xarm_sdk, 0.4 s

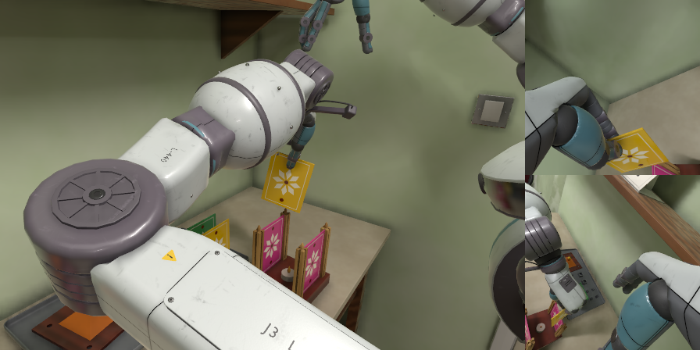R 598 -418 1398, 0 0 -100, 82 57 0, 119, tips 21 -14 152, 30 130 154, 6 130 155. L 639 -313 1136, 22 -6 -97, -38 91 -14, 0, tips 21 -46 153, 25 -64 155, 9 -55 79. Base. Camera 283 417 1411, 48 -80 -37, -85 -53 4
right.set_servo_cartesian([597.8, -417.6, 1397.7, -179.9, -0.2, 124.5])
right.set_gripper_position(850)
right.move_thumb(21.3, -13.6, 151.9)
right.move_index(29.9, 129.6, 153.6)
right.move_middle(5.8, 130.3, 154.5)
left.set_servo_cartesian([639.3, -312.7, 1136.1, -171.8, 10.3, -156.1])
left.set_gripper_position(0)
left.move_thumb(21.3, -46.4, 153.1)
left.move_index(25.1, -63.8, 154.9)
left.move_middle(8.7, -55.2, 78.7)
base.move(0.0, 0.0, 0.0)

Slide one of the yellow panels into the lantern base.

right.set_servo_cartesian([598.0, -417.5, 1397.5, -179.9, -0.2, 124.5])
right.move_thumb(21.2, -13.5, 151.9)
right.move_index(30.0, 129.5, 153.6)
left.set_servo_cartesian([585.8, -330.5, 1132.2, -172.2, 11.9, -171.0])
left.move_thumb(24.3, -60.4, 149.1)
left.move_index(27.1, -51.8, 150.9)
left.move_middle(8.7, -56.2, 78.7)
base.move(0.1, 0.0, 0.0)
